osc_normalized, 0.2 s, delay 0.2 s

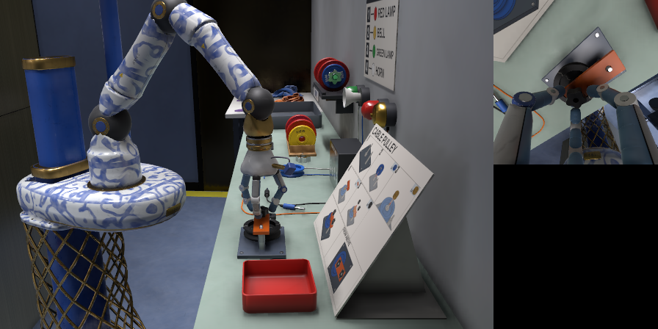R 503 36 932, 0 1 -100, -67 -74 0, 39, tips 0 -27 147, 24 14 147, -24 13 146. Base. Camera 1038 -883 1345, -51 82 -27, 85 52 -3

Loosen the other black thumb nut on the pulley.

[-0.001, -0.004, -0.001, 0.003, 0.000, -0.356, 0.60, 0.000, 0.015, 0.000, -0.006, -0.003, 0.000, 0.006, -0.003, 0.000, 0.000, 0.000, 0.000]
